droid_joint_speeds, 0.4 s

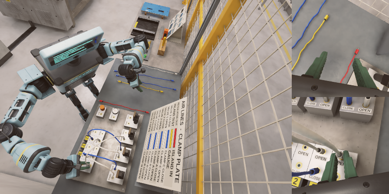R joints 126 52 -96 74 115 -62 -42, 658 -317 90, 30 47 -83, 84 -54 0, 14. L joints 152 40 -100 108 89 -106 -67, 518 252 234, 31 39 -87, 77 -64 -1, 57. Torso joints 358. Base. Camera 891 -202 1062, -30 43 -85, 70 70 11

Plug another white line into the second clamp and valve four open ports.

[0.00, -0.01, -0.08, 0.00, 0.04, 0.07, -0.03, 1.00, 0.00, 0.00, 0.00, 0.00, 0.00, 0.00, 0.00, 0.48, 0.001, 0.000, 0.000, 0.000]
